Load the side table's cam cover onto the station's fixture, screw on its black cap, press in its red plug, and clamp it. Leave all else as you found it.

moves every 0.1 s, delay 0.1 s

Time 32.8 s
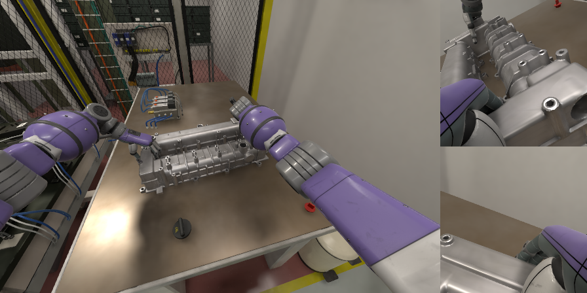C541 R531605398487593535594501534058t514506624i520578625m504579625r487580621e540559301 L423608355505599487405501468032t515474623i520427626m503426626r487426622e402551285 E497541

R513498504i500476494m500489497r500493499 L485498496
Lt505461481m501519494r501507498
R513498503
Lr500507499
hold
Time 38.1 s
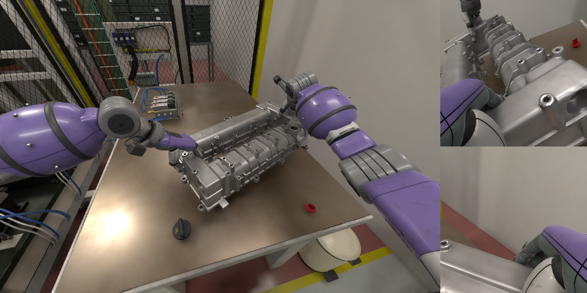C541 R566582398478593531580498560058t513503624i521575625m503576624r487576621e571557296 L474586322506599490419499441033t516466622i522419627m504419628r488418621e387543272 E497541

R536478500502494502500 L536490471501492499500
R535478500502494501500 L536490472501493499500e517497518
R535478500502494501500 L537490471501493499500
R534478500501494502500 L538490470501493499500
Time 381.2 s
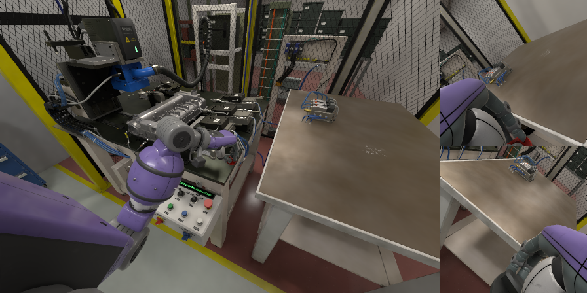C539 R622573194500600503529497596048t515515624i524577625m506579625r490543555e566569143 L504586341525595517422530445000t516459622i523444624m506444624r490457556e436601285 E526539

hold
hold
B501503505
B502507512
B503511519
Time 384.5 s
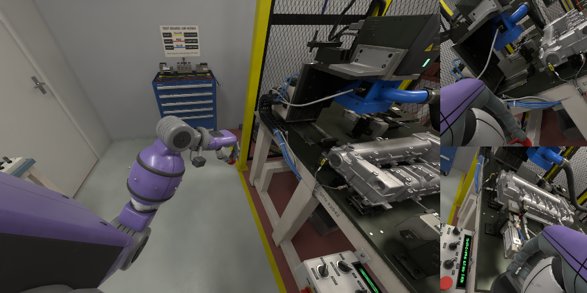C539 R622573194500600503529497596048t515515624i524577625m506578625r490543555e566569143 L504586342524595518422530445000t516459622i523444624m506444625r490457556e437601285 E526539

B528503526
B538505535
B547507542
B554509549
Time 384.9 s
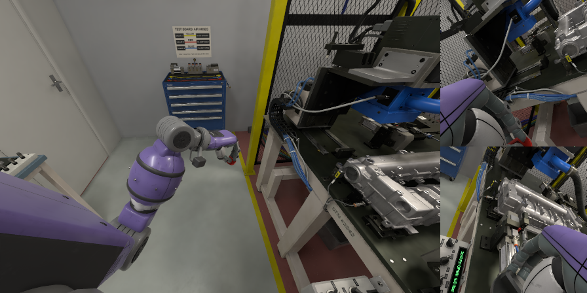C539 R622573194500600503529497596048t515515624i524577625m506578625r490543555e564569140 L504586342524595518422530445000t516459622i523444624m506444625r490457556e437601284 E526539

B559510555
B564511559
B566512561
B569512564
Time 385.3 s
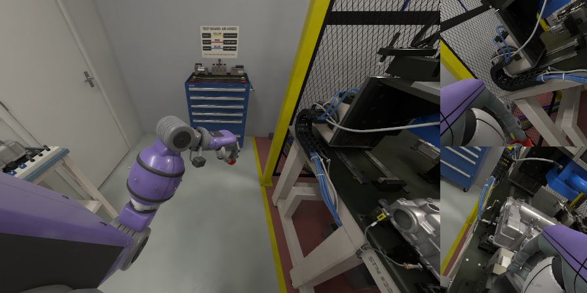C539 R622573194500600503529497596048t515515624i524577625m506578625r490543555e563569138 L504586341524595518422530445000t516459622i523444624m506444625r490457556e437601283 E526539

B570513565
B567512562
B566512561
B561510557
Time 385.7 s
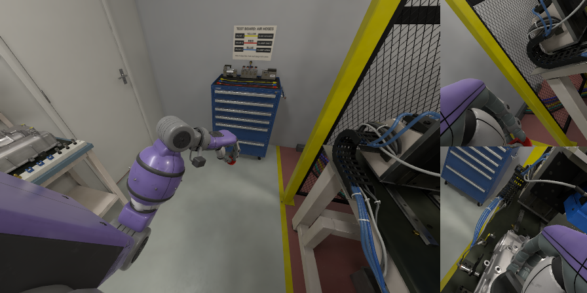C539 R622573194500600503529497596048t515515624i524577625m506578625r490543555e563569138 L504586341524595518422530445000t516459622i523444624m506444625r490457556e437601283 E526539

B555509551
B548508545
B540506538
B531504529
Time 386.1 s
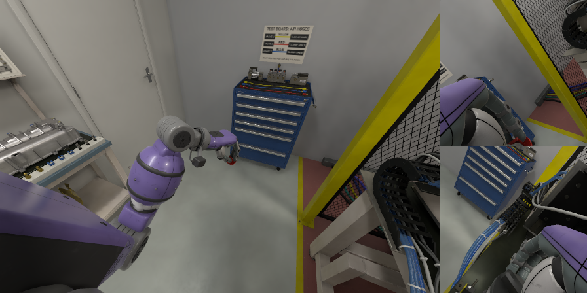C539 R622573194500600503529498596048t515515624i524577625m506578625r490543555e564569140 L504586341524595517422530445000t516459622i523444624m506444625r490457556e437601283 E526539

B522503520
B512502511
hold
hold
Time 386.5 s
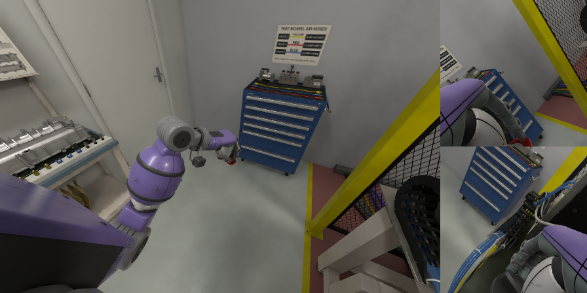C539 R622573194500600503529498596048t515515624i524577625m506578625r490543555e565569142 L504586341524595517422530445000t516459622i523444624m506444625r490457556e437601284 E526539

hold
hold
hold
hold
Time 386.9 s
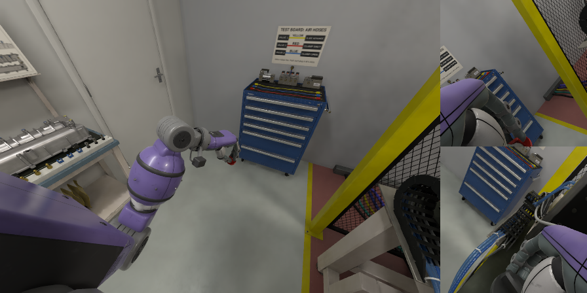C539 R622573194500600503529497596048t515515624i524577625m506578625r490543555e566569143 L504586341524595518422530445000t516459622i523444624m506444625r490457556e437601285 E526539

Lt501492497i499504499m500505497
hold
hold
hold
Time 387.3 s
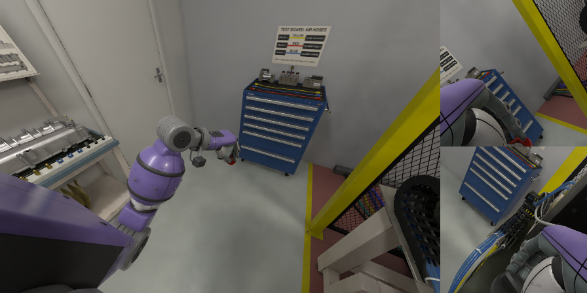C539 R622573194500600503529497596048t515515624i524577625m506578625r490543555e566569143 L504586342524595518422530445000t516459622i523444625m507444624r490457556e437601285 E526539

B501497498
B504492493
B507486488
B509479484
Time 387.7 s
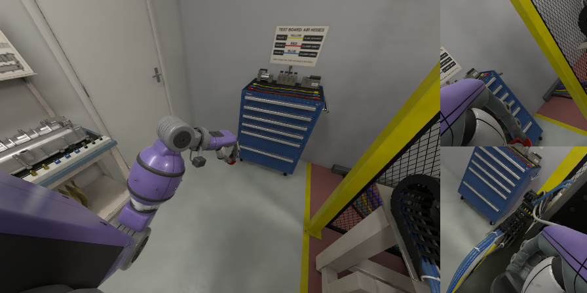C539 R623572194501600503529497596048t515515624i524577625m506578625r490543555e566569143 L504586342525595518422530445000t516459622i523444625m507444624r490457556e437601285 E526539

Rt501514499i500494500 Li499505498m499503498 B511474480
B513470476
B515467473
B516464472
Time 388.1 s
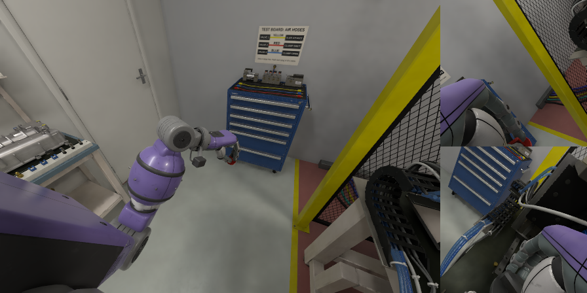C539 R622573194501600503529497596048t515515624i524577626m506578625r490543555e565569144 L504586342524595518422530445000t516459622i523444625m506444624r490457556e435601284 E526539

B517464471
B517463470
B516463471
B515464472
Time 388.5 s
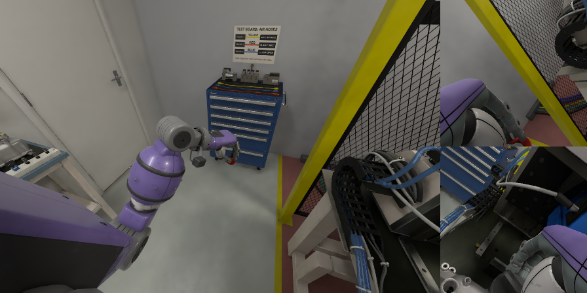C539 R622573194500600503529497596048t515515624i524577626m506578625r490543555e565569144 L504586341524595518422530445000t516459622i523444625m506444624r490457556e434601284 E526539

B514467474
B513472477
B511476481
B509481485
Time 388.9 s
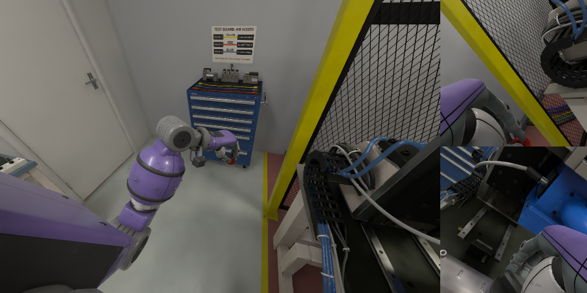C539 R622573194500600503529497596048t515515624i524577626m506578625r490543555e565569144 L504586342524595518422530445000t516459622i523444625m506444624r490457556e435601285 E526539

B506487489
B503493494
hold
hold
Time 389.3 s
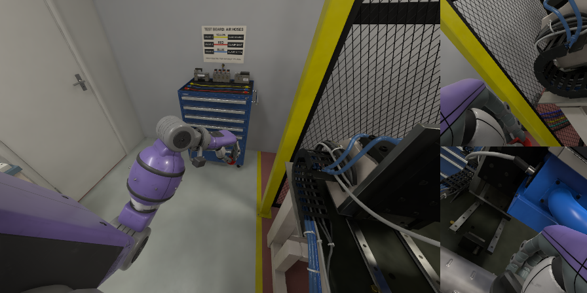C539 R622573194500600503529497596048t515515624i524577626m506578625r490543555e565569143 L504586342524595518422530445000t516459622i523444625m506444624r490457556e436601285 E526539

hold
Rt502514498i499494499m500493499
hold
hold
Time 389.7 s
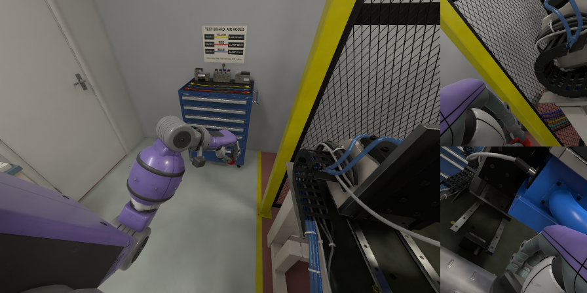C539 R622573194500600503529497596048t516515624i524577626m506578625r490543555e566569143 L504586341524595518422530445000t516459622i523444625m506444624r490457556e437601285 E526539

hold
R510500492500503500500
R522500483500507500500t502525495i499488498m499488497r500500501
R532501475500509500500t503540487i498480495m499480494r500500502
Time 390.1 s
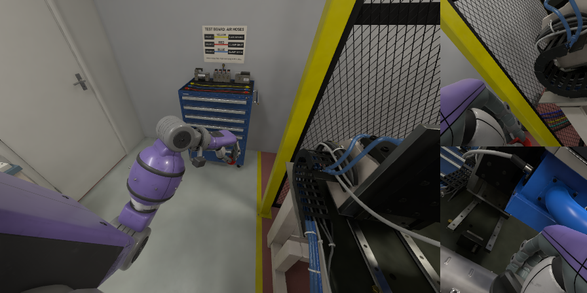C539 R625573192500600503531497595048t516515624i524577626m506578625r490543555e566568143 L504586341524595518422530445000t516459622i523444625m506444624r490457556e437601285 E526539

R537502471499511500500t504547482i497476494m499477492r500500501
R541502470499512500500t504548481i497475493m500475491
R543502469499513500500r500500499
R545503468499514500500i498474493
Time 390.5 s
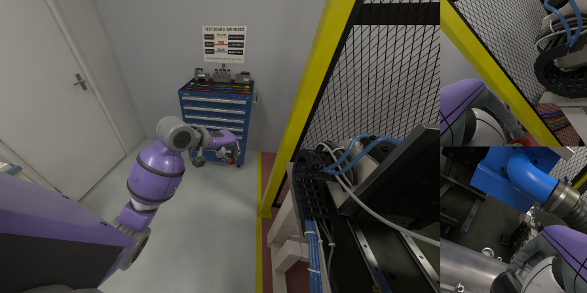C539 R641573180500600503546498589046t516517624i524577625m505578625r490543557e571565144 L504586341524595518422530445000t516459622i523444625m506444624r490457556e437601285 E526539

R544504470498514500500
R545505471498514499500
R547505472498514499500
R547506472499514499500
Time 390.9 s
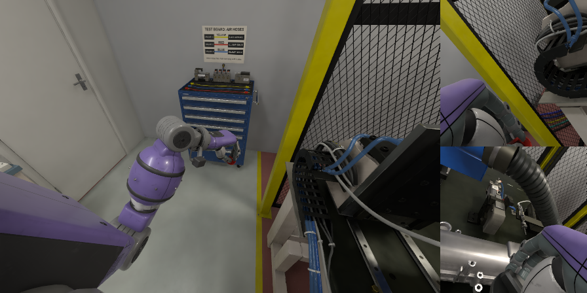C539 R660575168500600502563499578045t516517624i525576625m506578625r490543556e580559146 L504586341524595518422530445000t516459622i523444625m506444624r490457556e437601285 E526539

R546507474499514499500
R542507477498513499500
R536506482498511499500
R528504486498508499500
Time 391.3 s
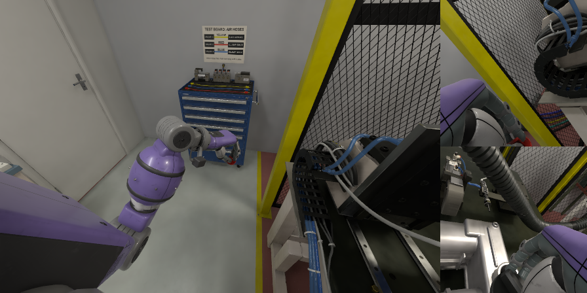C539 R678578158499600501576500565045t516517624i525576625m506578625r490543556e592550153 L504586341524595518422530445000t516459622i523444625m506444624r490457556e437601285 E526539

R521503489499506499500
R512501494 Lt500492497m500503499
R505500498499502500500
hold
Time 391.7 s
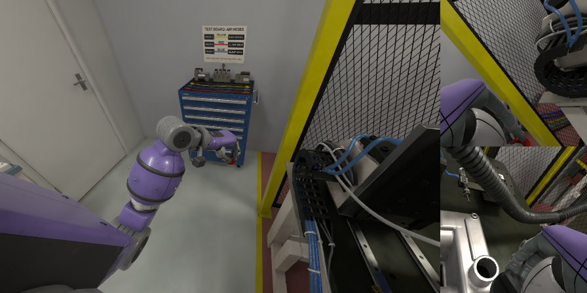C539 R685579154500600501581500559045t516517624i525576625m506578625r490543556e599543159 L504586341524595518422530445000t516459622i523444625m506444624r490457556e437601285 E526539

R500500500
R500501501
R502502507
R504503514500500499500
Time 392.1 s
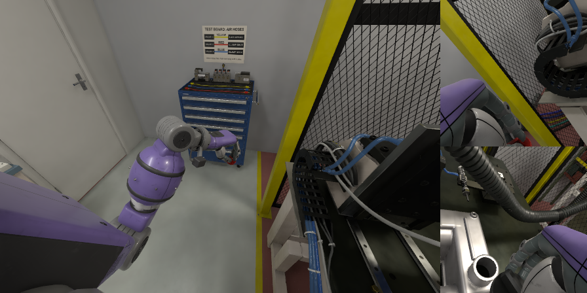C539 R686580154500600500581500558045t516517624i525576625m506578625r490543556e599543159 L504586341524595518422530445000t516459622i523444625m506443624r490457556e437601285 E526539

R505505520
R505507523
R506508523500499500500e500504502
R505509521e500502501
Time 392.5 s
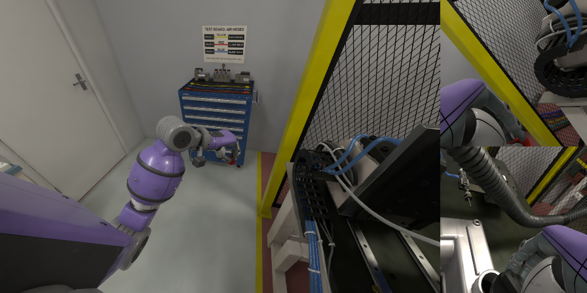C539 R688582163500600500581500559045t516517624i525576625m506578625r490543556e599546160 L504586342524595518422530445000t516459622i523444625m506443624r490457556e437601285 E526539

R504510514
R502513506
R501511501500500499500
R500508500
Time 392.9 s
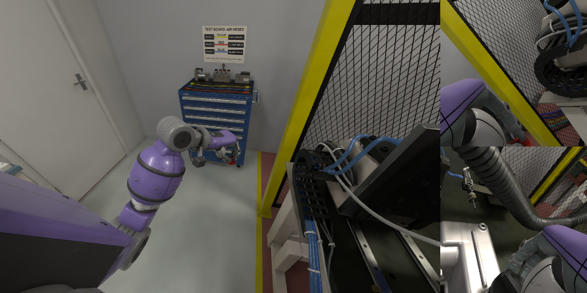C539 R689587168500600499581500559045t516517624i525576625m506578625r490543556e599548161 L504586342524595518422530445000t516459622i523444625m506443624r490457556e437601285 E526539

R499506499
R500505499
hold
hold
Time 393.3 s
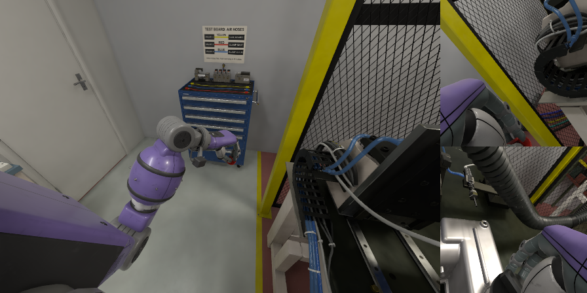C539 R689589168501600499581500559045t516516625i525576625m506578625r490543556e599549160 L504586342524595518422530445000t516459622i523444625m506443624r490457556e437601285 E526539

R500501500
R500504500500503500500
R501504500500519500500t503548480i496475493m500476492
R501502500500537500500e483520487
